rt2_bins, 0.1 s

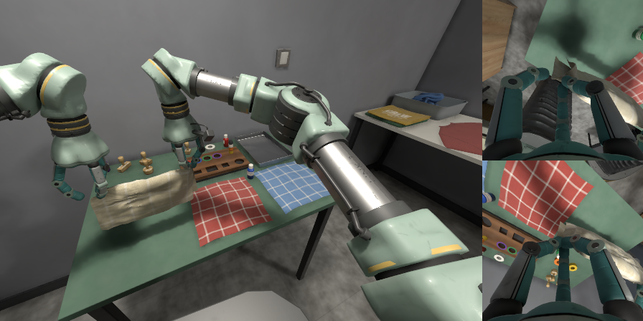R 562 -27 221, 1 -5 -100, -17 98 -5, 0, tips 0 -6 146, 6 1 141, -7 7 147. L 525 193 220, -5 9 -99, 94 -34 -8, 18, tips 0 7 146, 28 -16 147, -10 -6 148. Base. Head -19 35. Camera 110 -25 533, 78 -27 -57, -32 -95 0

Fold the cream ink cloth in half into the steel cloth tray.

0 128 128 128 128 128 128 207 128 128 128 128 128 128 128 128 128 128 128 128 128 128 128 228 128 128 128 128 128 128 128 128 128 128 107 131 128 128
